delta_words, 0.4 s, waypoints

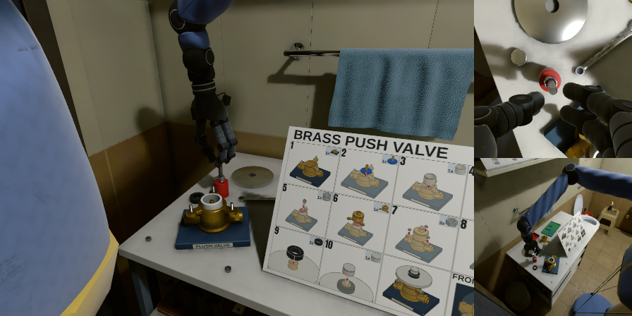R -71 350 774, 10 99 -3, 71 -10 -70, 20, tips 0 -22 177, 15 21 178, -15 20 178. Camera 1276, -2 42 91, 100 4 0

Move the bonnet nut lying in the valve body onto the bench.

R up 7 away 1 tipaway 0 open 1t500500500i500500500m500500500
